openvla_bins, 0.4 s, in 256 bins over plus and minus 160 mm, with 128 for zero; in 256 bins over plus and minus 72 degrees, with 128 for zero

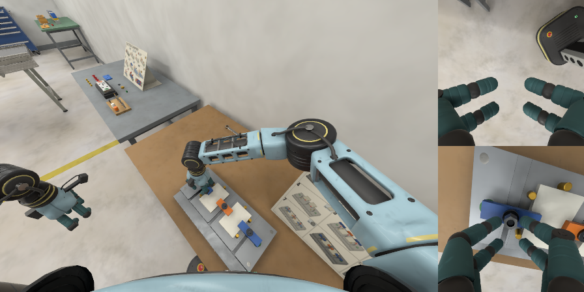R -77 170 620, 0 64 76, 86 39 -33, 23, tips 18 -20 131, 19 20 131, -19 20 131, -19 -20 131. L -449 217 478, -1 64 77, 82 44 -36, 29, tips 19 23 109, 19 -23 109, -19 -23 109, -19 23 109. Base. Head 0 50. Camera 668, 0 -64 -76

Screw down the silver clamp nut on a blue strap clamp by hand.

128 128 128 128 128 128 31 128 132 128 128 124 128 128 123 128 128 132 128 128 128 128 128 128 128 67 128 128 128 128 128 128 128 128 128 128 128 128 128 128 128 128 128
